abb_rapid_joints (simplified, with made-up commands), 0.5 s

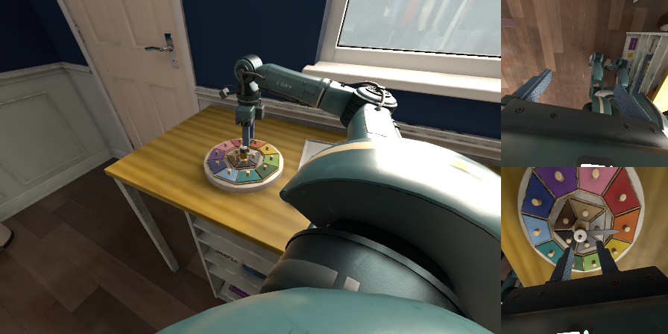R joints 75 79 -66 90 -92 99 -12, 422 -494 110, 0 1 -100, 38 -93 -1, 40. L joints 12 140 24 100 -32 108 -154, 277 312 423, 0 0 -100, 0 -100 0, 110. Torso joints 373. Base. Head -52 40. Camera 82 -67 446, 47 -60 -64, -79 -61 0
T_ROB_R: MoveAbsJ [75.2,79.0,-66.4,90.2,-92.3,99.1,-11.6], v10, fine, tool0;
T_ROB_R: g_MoveTo 40.2;
T_ROB_L: MoveAbsJ [11.6,139.5,23.8,99.8,-31.7,107.9,-154.2], v10, fine, tool0;
T_ROB_L: g_MoveTo 110.0;
Set_torso [373.3];
Set_base [0.0,0.0,0.0];
Set_head [-52.1,40.0];

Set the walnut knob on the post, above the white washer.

T_ROB_R: MoveAbsJ [72.8,97.7,-65.7,94.1,-88.1,99.4,-28.8], v300, fine, tool0;
